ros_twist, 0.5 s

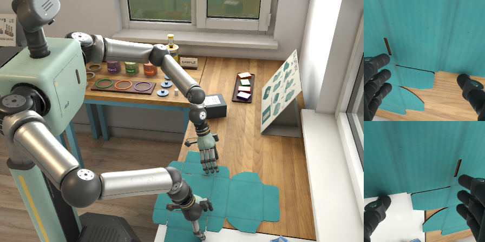R 643 -187 829, 35 20 -92, -5 98 19, 93, tips 0 -57 145, 23 54 147, 0 54 147, -23 54 147. L 648 130 829, 33 -21 -92, 8 98 -20, 92, tips 0 56 145, 23 -54 146, 0 -54 146, -23 -54 147. Base. Camera 742 -1016 1913, -16 79 -60, 98 17 -3

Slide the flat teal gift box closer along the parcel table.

right_twist: {linear: {x: -0.108, y: 0.037, z: -0.001}, angular: {x: 0.00, y: 0.11, z: -0.01}}
right_gripper: {position: 0.092}
right_thumb: {thumb_x: 0.000, thumb_y: 0.001, thumb_z: 0.002}
right_index: {index_x: 0.000, index_y: 0.000, index_z: 0.000}
right_middle: {middle_x: 0.000, middle_y: 0.000, middle_z: 0.000}
right_ring: {ring_x: 0.000, ring_y: 0.000, ring_z: 0.000}
left_twist: {linear: {x: -0.104, y: 0.035, z: 0.003}, angular: {x: 0.00, y: 0.10, z: -0.02}}
left_gripper: {position: 0.093}
left_thumb: {thumb_x: 0.000, thumb_y: 0.000, thumb_z: 0.000}
left_index: {index_x: 0.000, index_y: 0.000, index_z: 0.000}
left_middle: {middle_x: 0.000, middle_y: 0.000, middle_z: 0.000}
left_ring: {ring_x: 0.000, ring_y: 0.000, ring_z: 0.000}
cmd_vel: {linear: {x: 0.000, y: 0.000}, angular: {z: 0.000}}
